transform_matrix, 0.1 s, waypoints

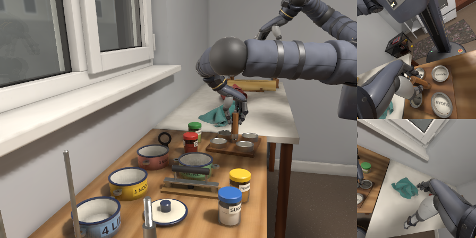R 431 -89 332, 0 0 -100, 100 0 0, 96, tips 15 -12 123, 21 106 124, 4 106 125, -13 107 122, -28 104 102. L 438 164 99, 1 0 -100, 70 71 1, 18, tips 16 -29 124, 22 -63 126, 4 -61 125, -13 -55 122, -27 -57 109. Camera -39 1083 413, 60 -75 -28, -78 -62 -3
right matrix: 0.000 1.000 0.001 0.431 1.000 0.000 -0.001 -0.089 -0.001 0.001 -1.000 0.332; gripper: 0.096; thumb: 0.015 -0.012 0.123; index: 0.021 0.106 0.124; middle: 0.004 0.106 0.125; ring: -0.013 0.107 0.122; little: -0.028 0.104 0.102
left matrix: -0.713 0.702 0.010 0.438 0.702 0.713 -0.001 0.164 -0.008 0.006 -1.000 0.099; gripper: 0.018; thumb: 0.016 -0.029 0.124; index: 0.022 -0.063 0.126; middle: 0.004 -0.061 0.125; ring: -0.013 -0.055 0.122; little: -0.027 -0.057 0.109

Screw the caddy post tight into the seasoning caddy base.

right matrix: 0.000 1.000 0.000 0.431 1.000 0.000 0.000 -0.088 0.000 0.000 -1.000 0.332
left matrix: -0.106 0.994 -0.001 0.438 0.994 0.106 0.000 0.163 0.000 -0.001 -1.000 0.098; gripper: 0.003; thumb: 0.017 -0.049 0.118; index: 0.021 -0.048 0.121; middle: 0.004 -0.056 0.123; ring: -0.013 -0.056 0.122
